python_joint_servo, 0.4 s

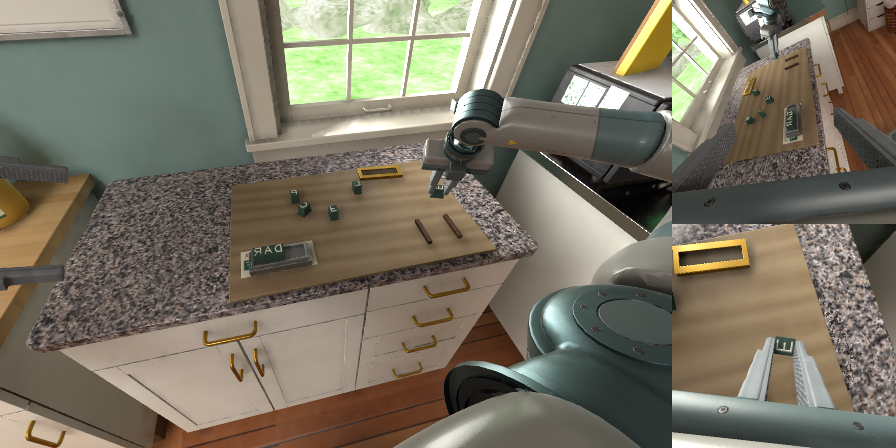R joints 66 91 -67 126 -116 84 80, 478 -580 95, 32 -30 -90, -68 -73 0, 25. L joints 55 35 -19 114 -71 87 -46, 528 100 299, -3 -89 -46, -92 21 -34, 128. Torso joints 731. Base. Camera 123 -46 549, 60 -39 -70, -54 -84 0
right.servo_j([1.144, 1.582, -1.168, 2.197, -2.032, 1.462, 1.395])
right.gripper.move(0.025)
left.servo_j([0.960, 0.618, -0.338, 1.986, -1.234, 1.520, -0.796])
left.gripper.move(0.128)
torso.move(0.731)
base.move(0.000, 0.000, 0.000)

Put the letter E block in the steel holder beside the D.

right.servo_j([1.158, 1.510, -1.108, 2.312, -1.906, 1.329, 0.899])
right.gripper.move(0.015)
